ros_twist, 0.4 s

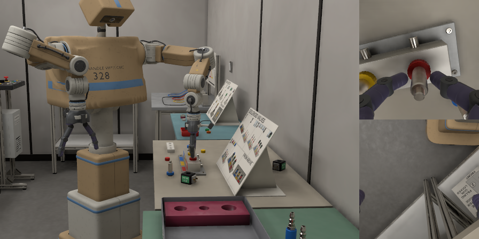R 298 -304 1017, 1 0 -100, 0 100 0, 126, tips 0 -74 146, 0 74 147. L 395 197 932, 0 0 -100, 62 -78 0, 26, tips 0 21 146, 0 -21 147. Base. Camera 1664 -1132 1426, -70 69 -19, 70 71 1

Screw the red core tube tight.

right_twist: {linear: {x: 0.000, y: 0.000, z: 0.000}, angular: {x: 0.00, y: 0.00, z: 0.00}}
right_gripper: {position: 0.126}
right_thumb: {thumb_x: 0.000, thumb_y: 0.000, thumb_z: 0.000}
right_index: {index_x: 0.000, index_y: 0.000, index_z: 0.000}
left_twist: {linear: {x: 0.000, y: -0.001, z: -0.006}, angular: {x: 0.00, y: 0.00, z: 1.95}}
left_gripper: {position: 0.026}
left_thumb: {thumb_x: 0.000, thumb_y: 0.000, thumb_z: 0.000}
left_index: {index_x: 0.000, index_y: 0.000, index_z: 0.000}
cmd_vel: {linear: {x: 0.000, y: 0.000}, angular: {z: 0.000}}
